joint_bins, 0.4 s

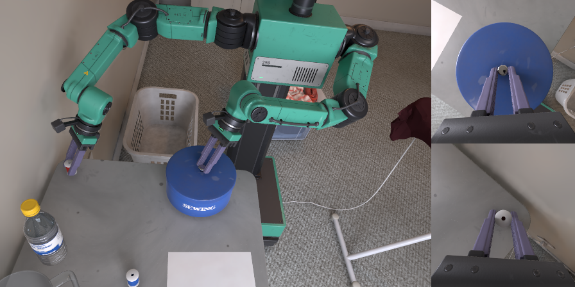R joints 83 98 -106 73 -101 45 38, 370 -630 766, 27 -38 -88, -81 -59 0, 26. L joints 70 -12 -74 71 -127 77 25, 395 -246 847, 28 -36 -89, -79 -61 0, 20. Torso joints 672. Camera 981 -309 1544, -69 10 -71, 1 99 13

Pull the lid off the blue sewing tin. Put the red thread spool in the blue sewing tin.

130 134 135 134 127 135 122 4 130 128 129 129 129 130 128 0 128
